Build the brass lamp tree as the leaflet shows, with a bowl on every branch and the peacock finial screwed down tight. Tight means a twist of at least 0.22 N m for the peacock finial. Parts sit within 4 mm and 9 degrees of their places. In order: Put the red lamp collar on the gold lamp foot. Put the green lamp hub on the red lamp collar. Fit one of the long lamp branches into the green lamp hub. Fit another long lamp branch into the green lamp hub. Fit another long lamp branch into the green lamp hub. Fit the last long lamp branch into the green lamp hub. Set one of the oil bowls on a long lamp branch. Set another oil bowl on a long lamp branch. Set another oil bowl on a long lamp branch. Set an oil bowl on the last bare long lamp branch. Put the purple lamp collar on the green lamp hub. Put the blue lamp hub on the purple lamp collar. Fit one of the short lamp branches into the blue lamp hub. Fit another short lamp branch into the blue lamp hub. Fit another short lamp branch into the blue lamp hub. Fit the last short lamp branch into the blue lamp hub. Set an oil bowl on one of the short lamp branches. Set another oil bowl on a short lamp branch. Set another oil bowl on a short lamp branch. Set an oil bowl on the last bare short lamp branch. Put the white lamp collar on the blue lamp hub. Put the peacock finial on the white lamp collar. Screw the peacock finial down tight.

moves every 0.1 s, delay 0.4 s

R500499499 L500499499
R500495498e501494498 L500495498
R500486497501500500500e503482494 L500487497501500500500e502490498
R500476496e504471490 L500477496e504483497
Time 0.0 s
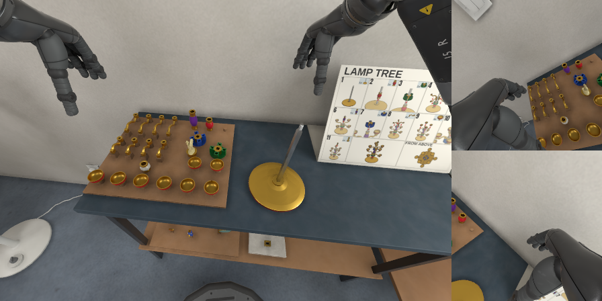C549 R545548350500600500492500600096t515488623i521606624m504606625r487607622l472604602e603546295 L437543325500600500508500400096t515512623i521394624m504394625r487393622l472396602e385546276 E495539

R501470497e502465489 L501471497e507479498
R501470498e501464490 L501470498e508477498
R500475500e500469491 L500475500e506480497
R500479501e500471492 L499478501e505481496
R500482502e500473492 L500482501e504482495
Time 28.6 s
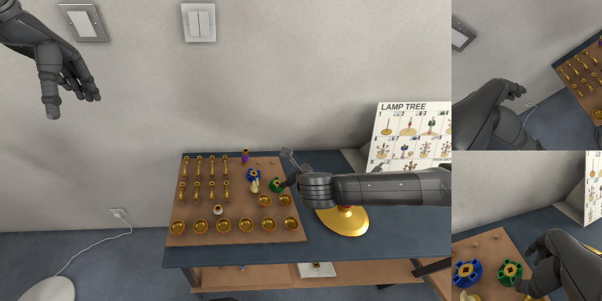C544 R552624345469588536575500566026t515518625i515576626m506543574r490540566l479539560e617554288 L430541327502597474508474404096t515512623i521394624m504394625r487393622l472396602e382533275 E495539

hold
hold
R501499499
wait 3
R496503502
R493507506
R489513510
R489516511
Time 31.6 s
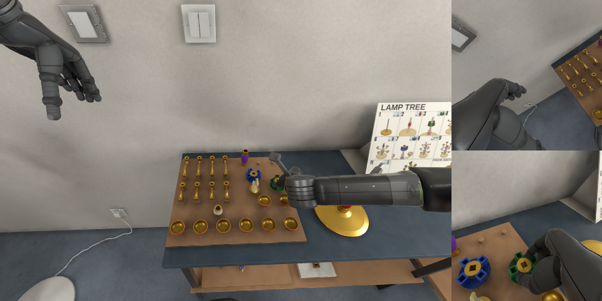C544 R547632350469588536575500566011t515529624i515566625m506544568r490540560l479540555e612562292 L430542327502597474508474404096t515512623i521394624m504394625r487393622l472396602e381533275 E495539

hold
Rm500501499r500501499l500501499
hold
R501495498
R502488498r500502499
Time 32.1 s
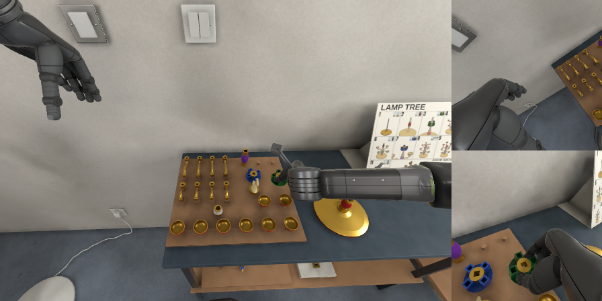C544 R547625350469588536575500566011t515529624i515566625m507544564r490541557l479541552e613559291 L430542327502597474508474404096t515512623i521394624m504394625r487393622l472396602e381533275 E495539

R506479497500497500500e510487491
R512472494500491500500e519483479
R521466490500483500500e534481458
R529459487500474500500
R530458487500469500500
R527461488500469500500
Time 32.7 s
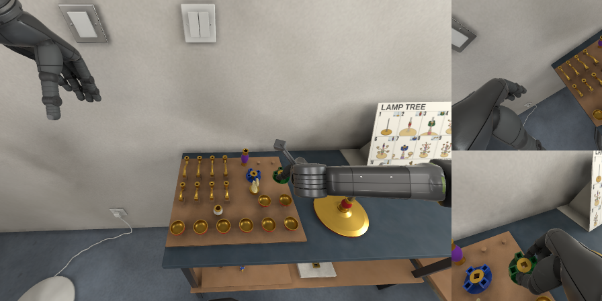C544 R549620349468588535573500568011t515529624i515566625m507545563r490543556l478542551e615556290 L430542327502597474508474404096t515512623i521394624m504394625r487393622l472396602e382533274 E495539

R523466491500470501500
R521467493500470501500
R521468493500470500500
R520469493500470500500
R519470492500470500500
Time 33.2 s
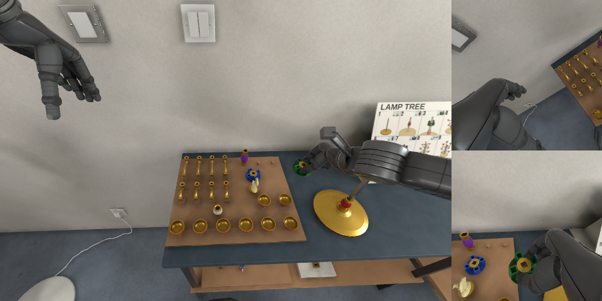C544 R561602344456588517537500593011t515529624i515566625m507545563r490543556l478542551e631550263 L430541327502597475508475404096t515512623i521394624m504394625r487393622l472396602e381533275 E495539

R521467491500467500500
R523462490500463500500
R525459489500461501500
R527458487500461501500e494485523 Le501500500
R529465485500464500500e492485522
